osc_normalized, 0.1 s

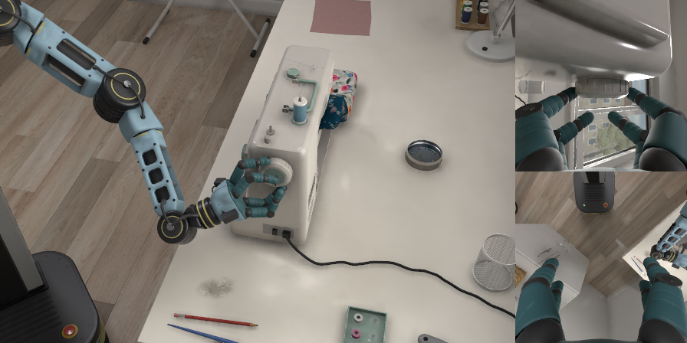R 407 71 525, 0 0 -100, 0 100 0, 112, tips 19 -66 131, 19 66 131, -19 66 131, -19 -66 131. L 551 585 237, 28 89 37, -29 -29 91, 60, tips 19 39 128, 19 -37 127, -19 -18 124, -19 18 126. Camera 1254 137 1073, -62 36 -70, 52 86 -2

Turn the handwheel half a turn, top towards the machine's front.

[0.000, 0.000, 0.000, 0.000, 0.000, 0.000, -1.00, 0.000, 0.000, 0.000, 0.000, 0.000, 0.000, 0.000, 0.000, 0.000, 0.000, 0.000, 0.000, 0.000, 0.000, 0.000, 0.000, 0.000, 0.000, 0.19, 0.000, 0.000, 0.000, 0.003, 0.008, 0.002, 0.000, 0.000, 0.000, 0.000, 0.000, 0.000]
